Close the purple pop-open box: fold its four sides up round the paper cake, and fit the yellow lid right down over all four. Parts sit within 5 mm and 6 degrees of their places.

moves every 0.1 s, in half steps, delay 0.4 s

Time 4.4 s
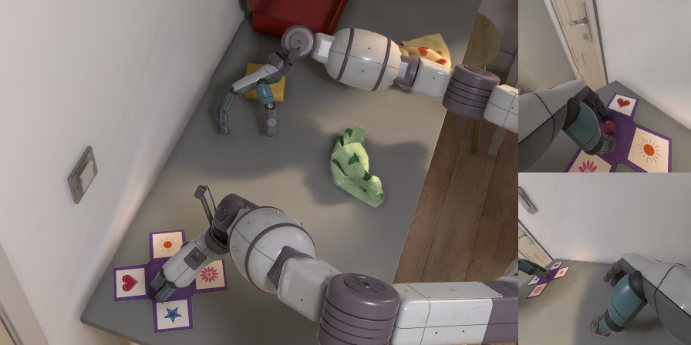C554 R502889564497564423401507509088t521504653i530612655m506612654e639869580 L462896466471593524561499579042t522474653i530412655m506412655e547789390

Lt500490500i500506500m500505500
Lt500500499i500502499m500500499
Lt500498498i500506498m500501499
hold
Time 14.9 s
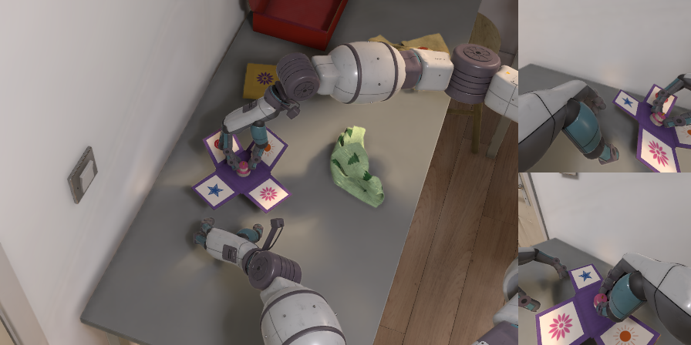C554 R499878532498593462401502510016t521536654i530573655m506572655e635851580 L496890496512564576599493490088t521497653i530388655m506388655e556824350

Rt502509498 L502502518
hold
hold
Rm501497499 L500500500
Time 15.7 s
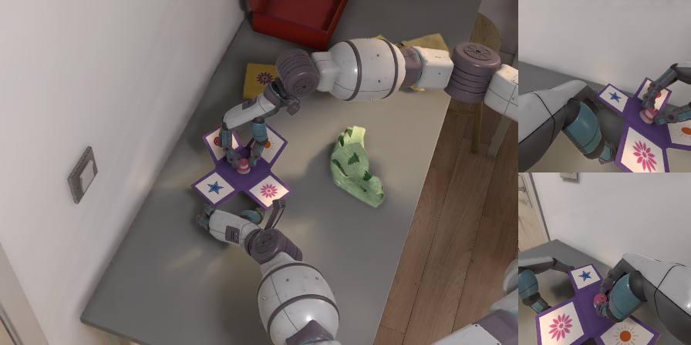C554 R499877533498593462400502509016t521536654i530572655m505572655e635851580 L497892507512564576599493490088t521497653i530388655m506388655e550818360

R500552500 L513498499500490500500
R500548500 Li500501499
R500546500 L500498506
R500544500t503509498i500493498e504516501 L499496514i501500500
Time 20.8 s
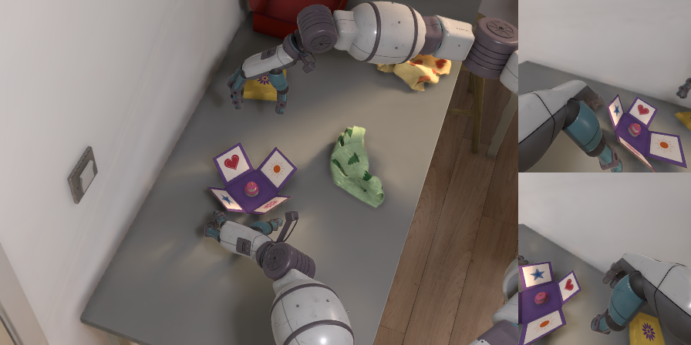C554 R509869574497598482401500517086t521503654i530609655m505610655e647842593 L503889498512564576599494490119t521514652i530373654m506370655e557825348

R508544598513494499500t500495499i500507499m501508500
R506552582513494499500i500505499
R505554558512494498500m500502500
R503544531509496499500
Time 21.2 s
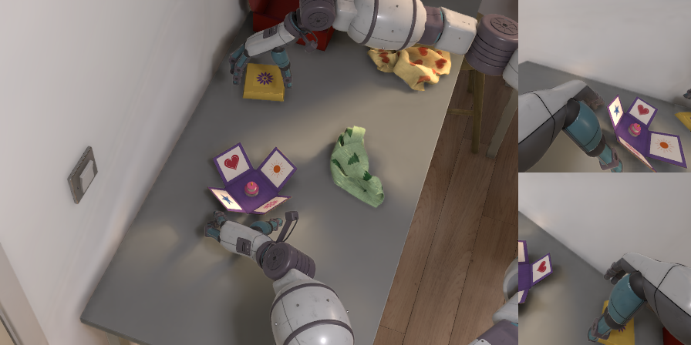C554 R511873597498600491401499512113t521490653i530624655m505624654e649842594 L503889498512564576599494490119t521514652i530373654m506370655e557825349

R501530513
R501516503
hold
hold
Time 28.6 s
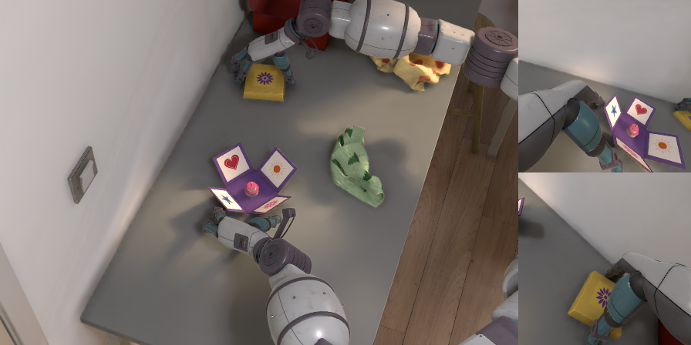C554 R512897614499600500400499508119t521487652i530626655m506628655e650852594 L502890501514564576599493487119t521514652i530373654m506370655e555822352

Ri500497500m500495500
Ri500497500m500495500
Rt500496500i500502500m500495500
Rm500495500
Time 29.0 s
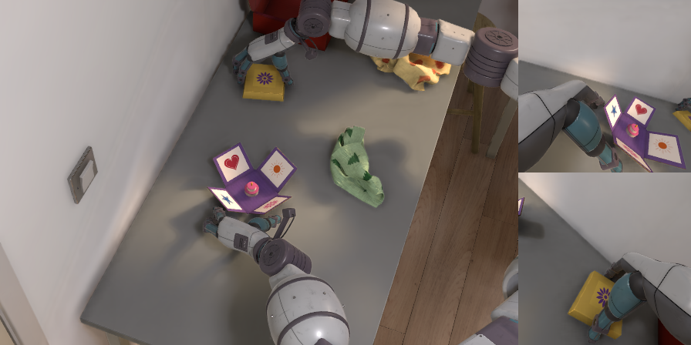C554 R512897614499600500400499508108t521493654i530620655m506623655e650852594 L502890501514564576599493487119t521514652i530373654m506370655e555822352

Rm500495500
Ri500501500m500495500
Rt500502501m499500500
Rt500508502i500497501m499500500
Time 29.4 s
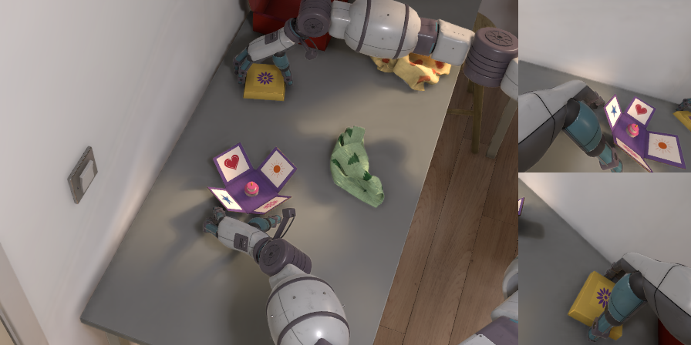C554 R512897614499600500400499508108t521491653i530621655m506617655e650852594 L502890501514564576599493487119t521514652i530373654m506370655e555822352

Rt500513503i499493501m500499500
Rt500512503i499493501m501496500
Rt499508502m501494500
Rm500493500
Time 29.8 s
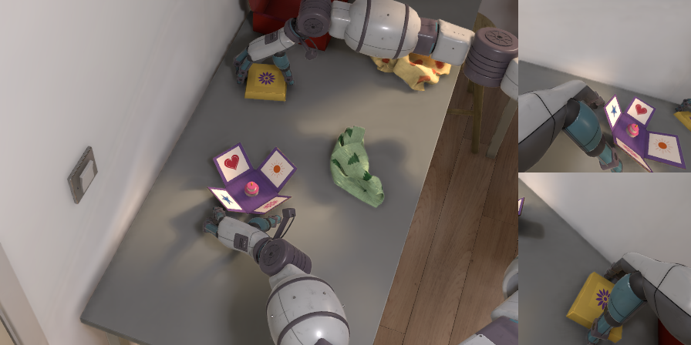C554 R512897614499600500400499508107t522491653i530622655m505616655e650852594 L502890501514564576599493487119t521514652i530373654m506370655e555822352

hold
hold
hold
hold
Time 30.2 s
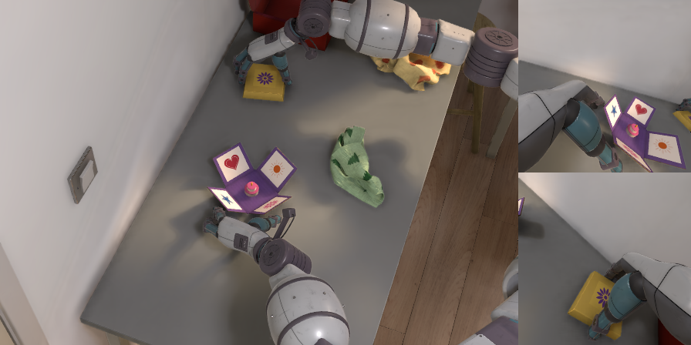C554 R512897614499600500400499508102t522495654i530618656m506617655e650852594 L502890501514564576599493487119t521514652i530373654m506370655e555822352

R501482498497496501500
R500460494495490502500 L499502502
R499438480491484505500
R498430462486478507500 L501500503
R496432445486476507500e494484498 L501500503
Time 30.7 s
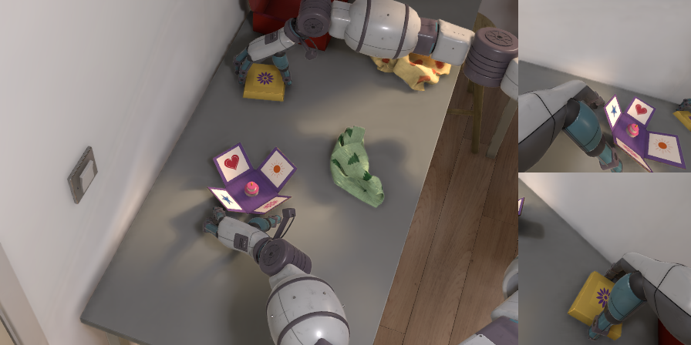C554 R512896614499600499400499507102t522495654i529618656m505616655e650852594 L502890501514564576599493487119t521514652i530373654m506370655e555822352

R495442431486474507500e491486496
R494456422484474507500t498507501 L499502502
R492466417484476507500 L499502502
R492476413484476507500 L500502504
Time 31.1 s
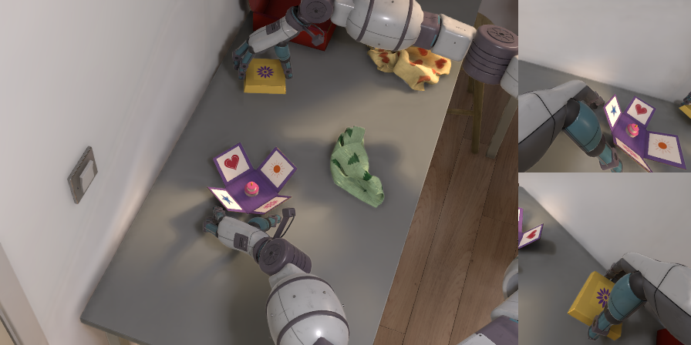C554 R512882606495599491400494493102t522495654i529618656m505616655e649849594 L502890502514564576599493487119t521514652i530373654m506370655e555821353

R492484411484474507500
R493494409484474507500 L501500503
R492500411484476507500e481524482 L501500503
R491510408484476507500e481528477 L500500504
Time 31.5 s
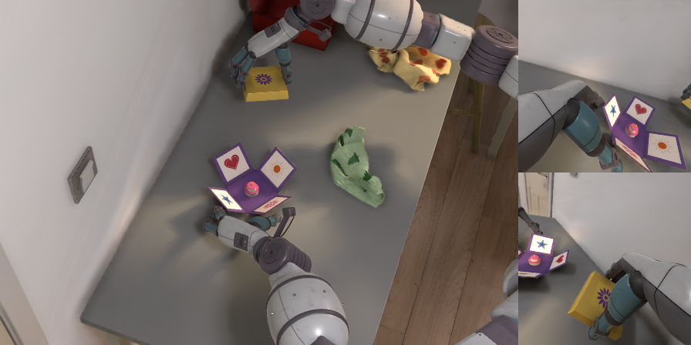C554 R510874589492598480404488476101t520495654i529617656m505616655e647850592 L502890502514564576599494487119t521514652i530373654m506370655e554821353

R492518413484476507500e478532474
R492530422484474507500
R494538433486476507500 L501502503
R495538453489480506500
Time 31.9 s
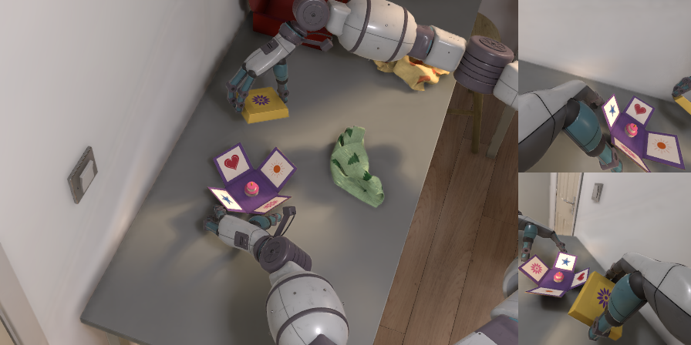C554 R509874570492595469410480461101t520495654i529617656m505616655e643855588 L502890503514564576599493488119t521514652i530373654m506370655e554821354

R497534471490484504500
R499526487493490502500
R498516493496494500500
R500506500
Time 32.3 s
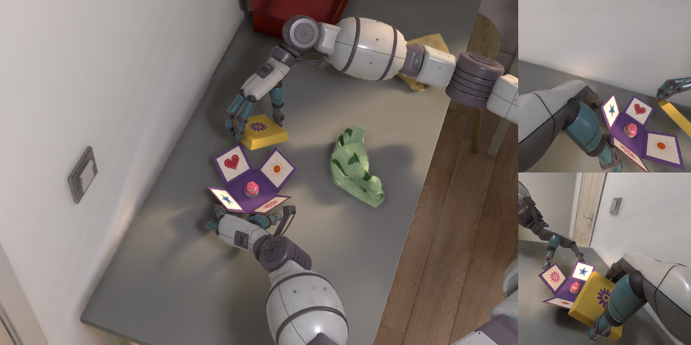C554 R508880555493591459419471449101t520495654i529617656m505616655e639863582 L502891503514564576599493487119t521514652i530373654m506370655e554820354

R500502500
L499500502
hold
hold
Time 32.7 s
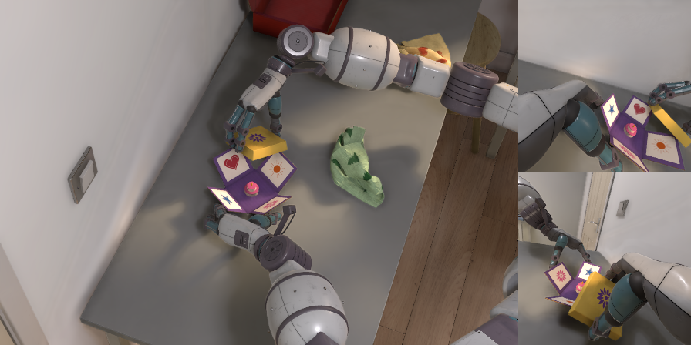C554 R507884553494589455422468446101t520495654i529617656m505616655e637866579 L502890503514564576599493487119t521514652i530373654m506370655e554820354

hold
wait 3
Rt501507502i500496501m501493500
hold
hold
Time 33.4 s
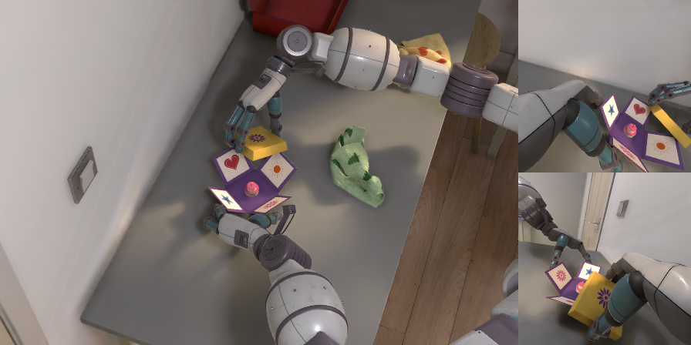C554 R507884553495589456422468446101t520495654i529617656m505616655e637866579 L502890504514564576599493487119t521514652i530373654m506370655e553820355

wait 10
Rt499508502i500498500m501494500
hold
hold
hold
hold
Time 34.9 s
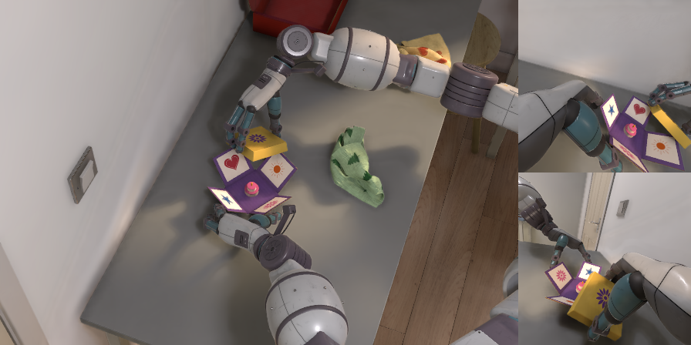C554 R507884553495589456422468446102t521494654i530616656m506615655e637865579 L502890504514564576599493487119t521514652i530373654m506370655e553820355

hold
hold
hold
R501502492501500503500 L501500503t500492502i500502500m500503500
R503500482500500504500 L502500507t500488502i500505500m500506500
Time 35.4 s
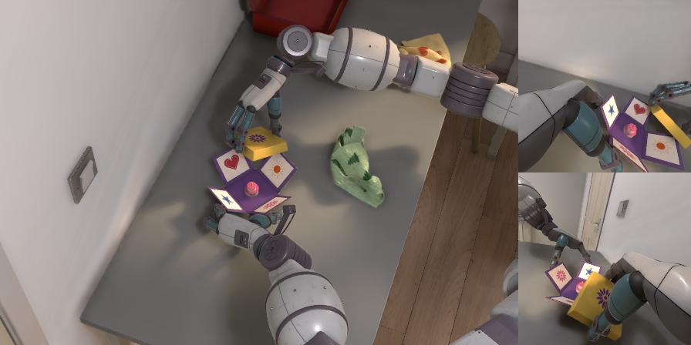C554 R507884553495589456422468446101t521494654i530617656m506616655e637865579 L502890504514564576599493487119t521514652i530373654m506370655e553820355

R503496475 L503498510t500486501i500507500m500509500
R501490477499500502500 L501496509503500499500t500488500i500505499m500511500
R496486477 L500496511505500498500t500490500i500503498m500511500
R496482477 L499498513507500498500t500490500i500504499m500511500
R496482477 L501496513509500499500t500490500i500507499m500511500
R498484478 L503496514511498500500t500489500i500510500m500511500
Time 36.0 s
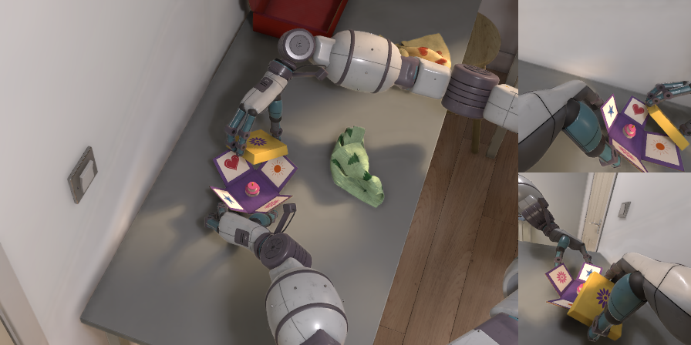C554 R508884550493589456423467446101t521494654i530617656m506616655e638868579 L503890505514564576599493487101t522501654i530382657m506377655e553819356

R497484475e499492502 L503496514511498500500t500490500i500511500m500511500
R496484473e499490502 L501498513512500498500t500491500i500511500m500511500
R497486475 L500498511510500497500t500492500i500511500m500511500
R498486473 L500498511509500499500t500505500i500510500m500505500
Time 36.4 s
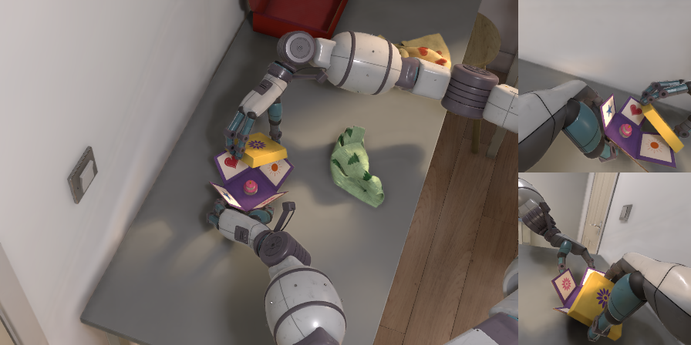C554 R507880545492589456423467446101t521494654i530617656m506616655e637867579 L503889508514560579599493487078t521489653i530389655m506392655e552822357

R498488473 L502496512509500499500i500505500m500504500
R496488473 L502496512509498499500t500501500i500500499m500501500
R495490474 L500496511t501495500i500499500
R495490474 L500498511
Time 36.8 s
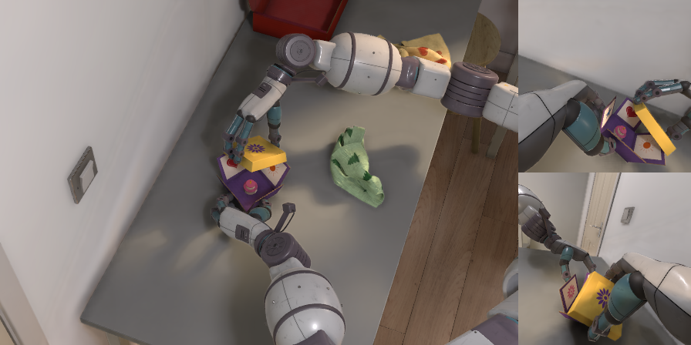C554 R506877540493589456423467446101t521494654i530617656m506616655e637865579 L503888510515554583599493487054t521479653i530402655m506406655e551825357

R497492475 L500496511i500501500e494506509
R498494478 L503500510t500497500i500502500m500502500e495510507
R497496480 L502502507e497508503
R498496484 L500500504i500502500
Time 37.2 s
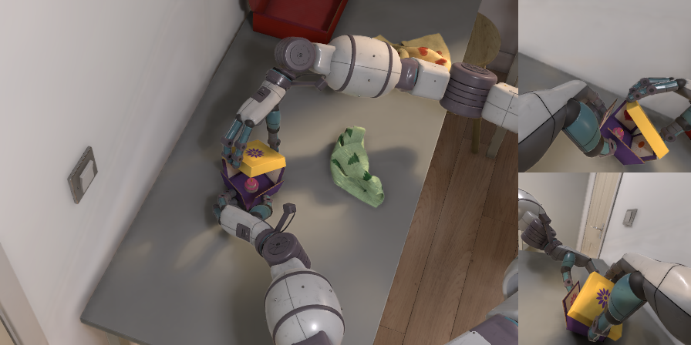C554 R506875534493589456423467445102t521494654i530617656m506616655e636865578 L503887513514550586599493488055t521481654i530404654m506407655e550827358

R499498491 Lt501498500i500502500m500502500
hold
R501500498 L501500503t501498500i500502500
Lm500501500
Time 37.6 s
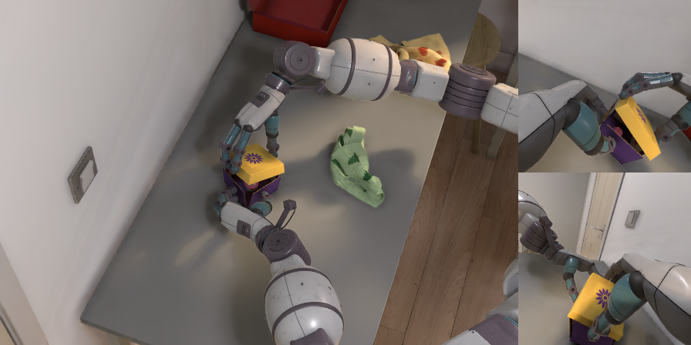C554 R505874530493589456423467445101t521494654i530616656m506616655e635865577 L503887515514550585599493488050t521478653i530406654m506409655e550828359

Lm500501500
Rt501507501i500498500 Lt500499500m500502500
R500500500502500501500
R499502497509500499500 Li500501500
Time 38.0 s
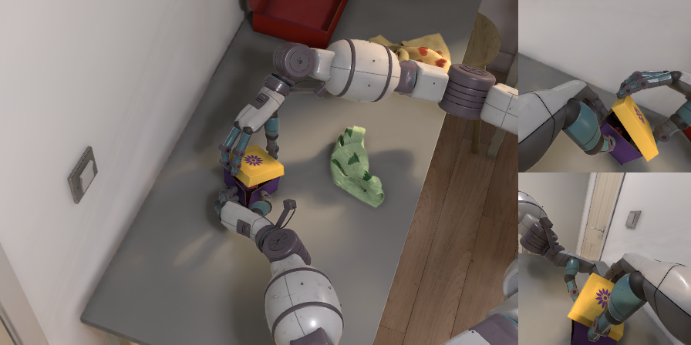C554 R505874529493589456423467446101t521494654i530616656m506616655e635865577 L503887515514550586599493488046t521476653i529408654m506411655e550828359

R498506493518500498500 Lt500499500
R500512485529500497500t500509501i500497500m500494499
R498518482536500495500 L498502499
R497518481538500496500 L498506499
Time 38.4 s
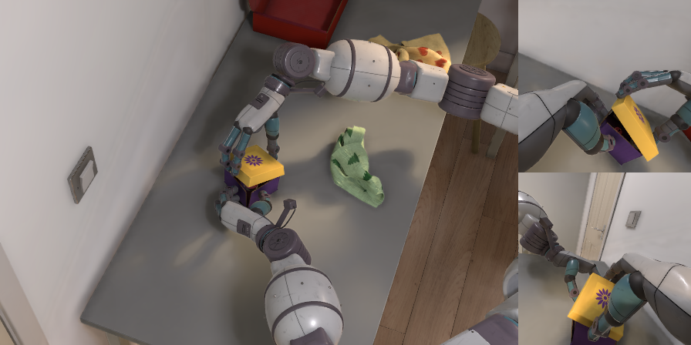C554 R505874529492590457423467445101t521494654i530616656m506615655e635864577 L503887515514550586599493488045t521476653i529409654m506412655e550828359

R498522484538500496500t500510502i500497500m500493500 L500510500
R499524487538500496500e484452492 L501514498
R498522493536500495500 L500520496
R500514504529500497500 L497520490
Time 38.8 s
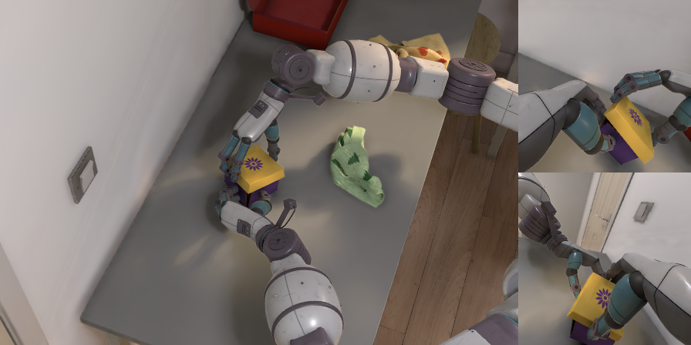C554 R505877527495597477422482440101t522494653i530615656m506615654e632857576 L503888515514550586599493488044t521476654i529409654m506413655e549828359

R501506513520500497500 L498514488m500501500
R503502514 L498506493m500496500
Lt500501500i500498500m500495500
hold
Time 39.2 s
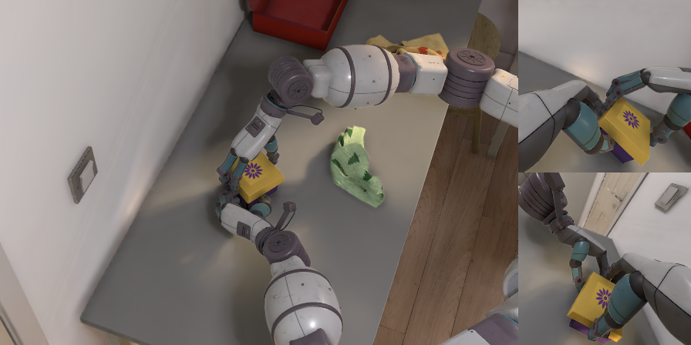C554 R504881526498600503422500437101t522494654i530615655m506615655e629848574 L503891514514550585599493488044t521475654i529409654m506413655e549830359

hold
R502502501503500510500 L500502496t500501500m500499500
R504500501505500519500 L500502489t500504500i500496500m500496500
R504500506504500517500 L500502485t500508500i500493500m500492500
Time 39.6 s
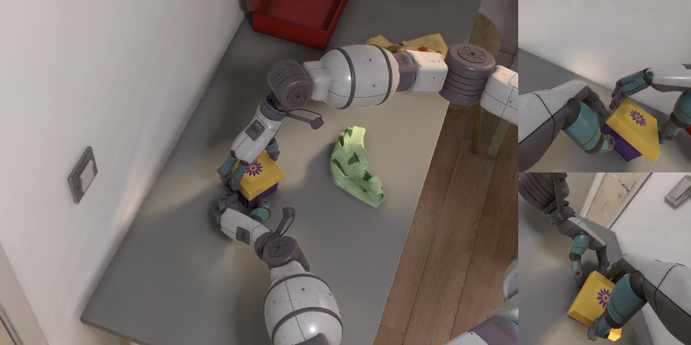C554 R505882528499600509422505437101t522494654i530616655m506615655e629847574 L503892513514550586599493488046t521475653i529409654m506409655e550830358

R500498504 L498500484t500510500i500490500m500490500
R495500507 L497500481t501511500i500489500m500489500
R493502506498500499500t498510501i500496501 L496500483t501511500i500489500m500489500
R493508506490500494500 L498500484t500512500i500489500m500489500
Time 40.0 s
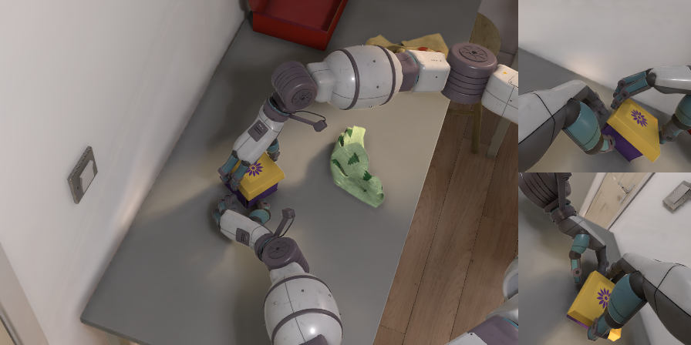C554 R505882529491599511422499438101t522494654i530616655m506615655e633849578 L503892512514550586599493488052t521478653i529405655m506406655e551831356

R494512504484500487500 L498500488t500509500i500492500m500492500
R497512503487500490500 L498502493
hold
L500500500
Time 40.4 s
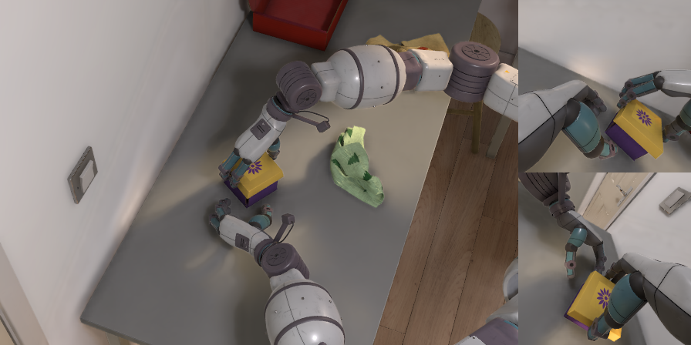C554 R504881530490599510422498438101t522494653i530616655m506615655e633850578 L502892508514550586599493488079t522491654i530392655m506392655e553832353

hold
Rt500508501i500497500m500495500 Lt500502500i500497500m500497500
Rt500503501i500499500m500498500 L500494496t500506500i500494500m500494500
Rt500499500i500501500m500501500 L501486487t500509500i500491500m500491500
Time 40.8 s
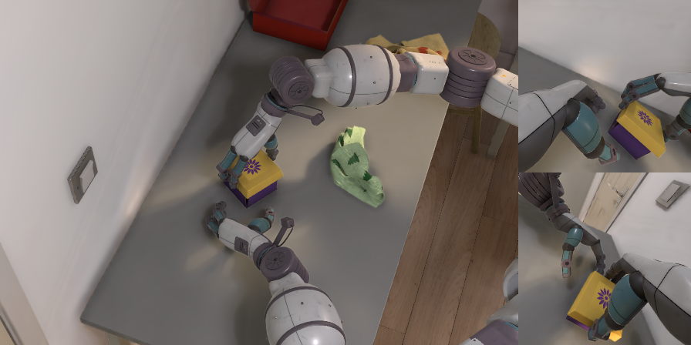C554 R504883530495600502422497438101t521494653i530615656m506615655e631851576 L502892507514550586599493488092t521498654i530386655m506386655e553832352

L500476478497500501500t500510499i500490500m500490500
Ri500501500m500501500 L501470475495502502500t500509498m500490500
Rt500499500i500501500m500501500 L501466475490502503500i500495499
Rt500497500i500503500m500503500 L502466473488500502500
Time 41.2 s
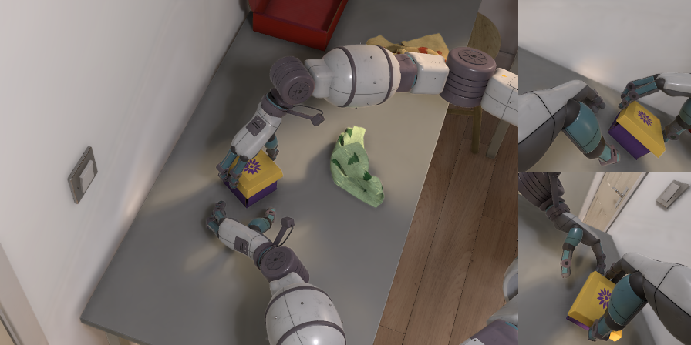C554 R504883530495600502422497438102t521493653i530616655m506615655e631851576 L502891506514550586599493488101t521503654i530381655m506382655e554832351

Rt500494499i500508500m500509500 L501464475488500504500
R500498500i500510499m500514500 L501466475488502504500
R500482500m500511500 L501464475488502504500
R500460500i500504499m500505500 L501464475488502504500
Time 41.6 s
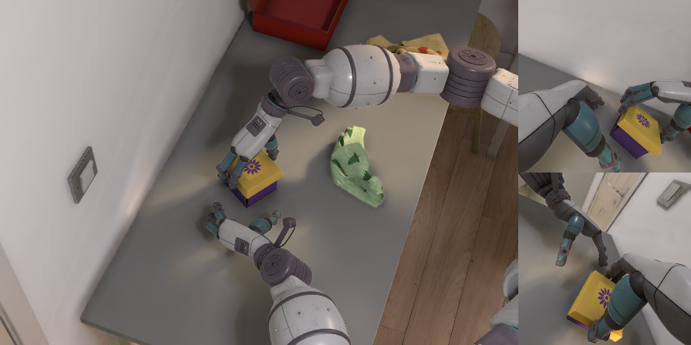C554 R504883530495600502422497438106t521491653i530618655m506617655e631851576 L503885501514554583599494488119t521513652i530371654m506371655e559833345

R504434501e495454502 L503462475488502504500
R510420506t501500500 L504464474488500504500
R528416517497500503500 L503464475487500506500
R545428527490500509500 L503464475487502506500
